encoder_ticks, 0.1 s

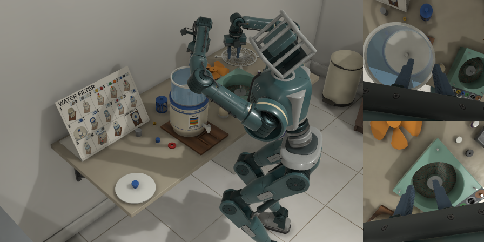R joints 109 87 -92 118 -81 104 -88, 339 -399 927, 1 0 -100, -87 -50 -1, 37. L joints 117 5 -80 76 104 -103 57, 440 -47 1080, 19 -3 -98, -31 -95 -3, 38. Torso joints 269. Base. Camera -133 1730 2297, 26 -72 -64, -94 -34 0
3290,3040,1005,3396,1130,3237,1052,37,3381,2100,1138,2918,3233,877,2695,38,269,0,0,2048

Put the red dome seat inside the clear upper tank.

3290,3040,1005,3396,1130,3237,1052,37,3408,2183,1115,2939,3264,884,2589,50,269,0,0,2048
